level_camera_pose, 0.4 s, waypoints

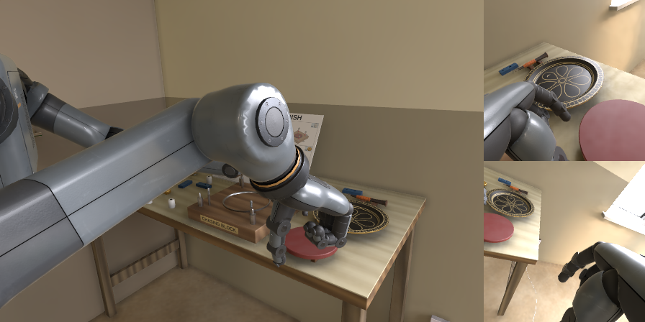R 74 246 383, -7 99 12, 91 1 42, 37, tips 17 9 123, 27 82 125, 6 44 75, -13 40 67. L 121 402 797, 16 91 -38, -87 -4 -48, 37, tips 17 -9 123, 27 -81 125, 6 -44 75, -13 -40 67. Base. Camera 469, -1 29 96, 100 4 0
R519562346493599512591501542037t500500500i500500500m500500500r500500500 L530601449516591462413496452037t500500500i500500500m500500500r500500500 B500500500

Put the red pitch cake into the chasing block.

R527574365491597521593501537032t500505500i500495500m500499500 L530600449516591462413496452032t500495500i500505499m500501500
